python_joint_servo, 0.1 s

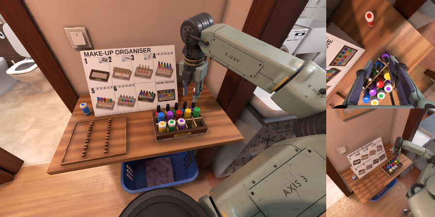R joints 70 110 -70 107 -73 100 80, 675 -109 140, 11 -10 -99, -62 -79 0, 41. Torso joints 542. Base. Camera 238 1 475, 72 1 -70, 1 -100 0
arm.servo_j([1.225, 1.926, -1.227, 1.872, -1.272, 1.751, 1.390])
arm.gripper.move(0.041)
torso.move(0.542)
base.move(0.000, 0.000, 0.000)

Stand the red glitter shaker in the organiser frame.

arm.servo_j([1.117, 1.906, -1.292, 1.642, -1.316, 1.776, 1.255])
